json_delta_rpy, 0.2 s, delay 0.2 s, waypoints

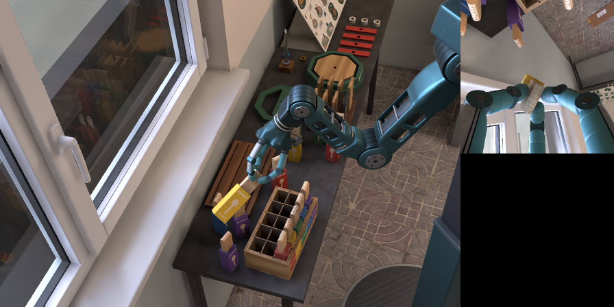R 224 466 344, -29 65 -71, -86 15 49, 14, tips 0 -20 153, 11 7 151, -11 7 151. Base. Camera -703 859 1527, 64 -23 -73, -42 -90 -9

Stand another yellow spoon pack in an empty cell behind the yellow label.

{"arm": {"position": {"x": -3.6, "y": -7.6, "z": -22.1}, "rotation": {"roll": -19.5, "pitch": -17.0, "yaw": 26.8}, "grip": 0.00, "thumb": {"thumb_x": 0.0, "thumb_y": 17.8, "thumb_z": -8.8}, "index": {"index_x": -4.3, "index_y": -11.2, "index_z": -4.7}, "middle": {"middle_x": 4.3, "middle_y": -11.2, "middle_z": -5.2}}}
